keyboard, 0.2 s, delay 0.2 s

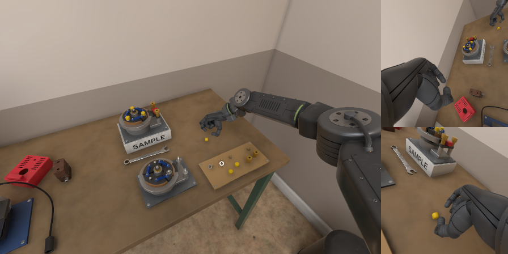R 74 504 500, -17 96 -22, -79 0 61, 13, tips 14 21 91, 14 58 92, 5 37 62, -8 34 56, -18 33 50. L -442 174 269, 0 100 0, -28 0 -96, 4, tips 15 -27 91, 15 -51 91, 6 -36 63, -8 -34 55, -18 -33 50. Base. Camera 540, 0 68 73, 100 0 0

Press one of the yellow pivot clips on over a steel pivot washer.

R> d2 f4 k3 e12 j5
